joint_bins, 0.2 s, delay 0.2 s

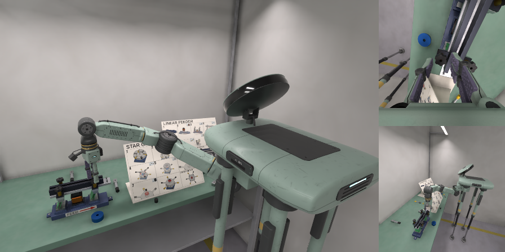R joints -41 112 -87 45 104 -107 163, 490 587 1034, 0 0 -100, 96 28 0, 41. Torso joints 604. Base. Camera -422 581 1580, 83 -44 -33, -46 -89 3

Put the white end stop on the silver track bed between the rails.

145 139 130 135 132 132 117 154 128 128 128 128
